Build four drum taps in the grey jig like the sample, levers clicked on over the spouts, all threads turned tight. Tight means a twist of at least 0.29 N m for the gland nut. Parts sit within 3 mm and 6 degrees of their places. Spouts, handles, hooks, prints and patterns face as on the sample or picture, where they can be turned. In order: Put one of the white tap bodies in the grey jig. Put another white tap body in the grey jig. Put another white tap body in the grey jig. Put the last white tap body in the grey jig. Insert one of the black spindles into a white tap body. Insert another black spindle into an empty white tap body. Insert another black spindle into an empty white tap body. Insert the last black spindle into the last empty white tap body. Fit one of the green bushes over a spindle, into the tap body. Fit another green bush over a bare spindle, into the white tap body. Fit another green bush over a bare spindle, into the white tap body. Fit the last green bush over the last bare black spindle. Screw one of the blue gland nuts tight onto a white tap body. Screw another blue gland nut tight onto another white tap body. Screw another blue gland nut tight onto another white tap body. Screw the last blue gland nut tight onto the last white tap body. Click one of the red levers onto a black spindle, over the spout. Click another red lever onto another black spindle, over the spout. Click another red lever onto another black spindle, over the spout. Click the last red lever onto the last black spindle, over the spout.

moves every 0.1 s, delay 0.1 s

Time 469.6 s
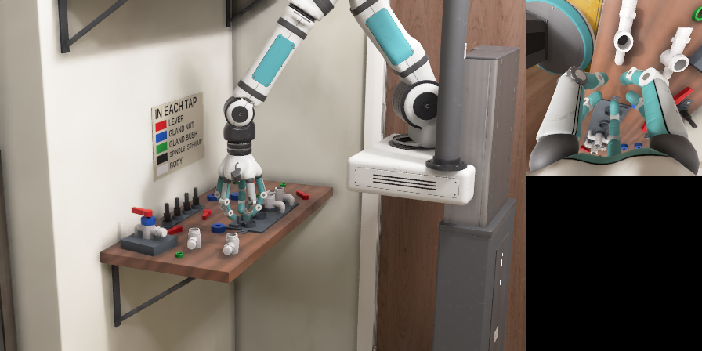C515 R482649718500600501448499586041t500472647i526491647m517523647r483523647l473491647e545506724

R493505473499506500500
R496505483499504501500
R498503491
R500501496
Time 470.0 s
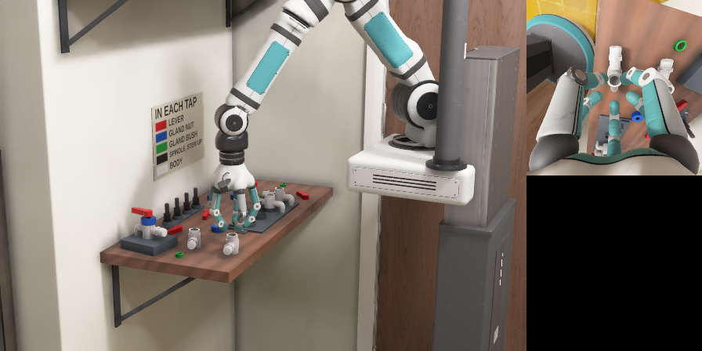C515 R478651705500600501458499591041t500472647i526491647m517523647r483523647l473491647e542509718

hold
hold
hold
hold
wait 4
